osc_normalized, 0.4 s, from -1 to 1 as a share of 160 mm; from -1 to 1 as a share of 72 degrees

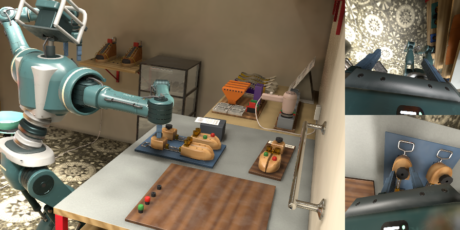R 370 -303 83, 1 -1 -100, 65 76 0, 37. L 301 288 317, 0 0 -100, 0 -100 0, 110. Base. Camera -756 -1481 728, 68 66 -32, 72 -69 7

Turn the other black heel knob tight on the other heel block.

[0.000, -0.002, 0.000, -0.002, 0.005, 0.706, 0.34, 0.000, 0.000, 0.000, 0.000, 0.000, 0.000, -1.00, 0.000, 0.000, 0.000]
